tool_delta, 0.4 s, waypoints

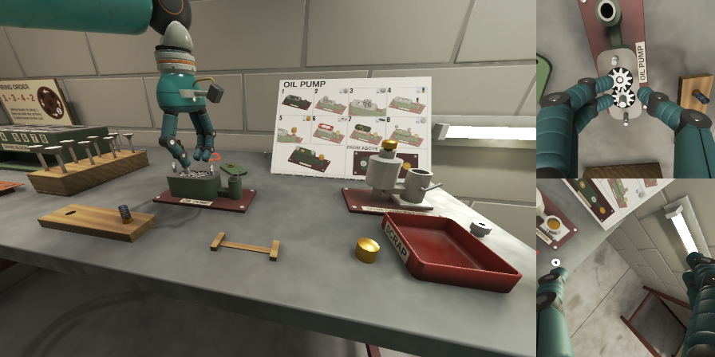R 403 -112 283, 19 82 53, 69 -50 53, 126, tips 0 -75 146, 12 74 147, -12 74 147. L -153 103 354, 1 100 2, -39 2 -92, 25, tips 0 22 145, 12 -21 147, -12 -21 147. Base. Camera 1021, 0 39 92, 100 0 0

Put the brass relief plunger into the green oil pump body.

R500500500t500500500i500500500m500500500 L480587486499500485492t500495499i500504499m500504499
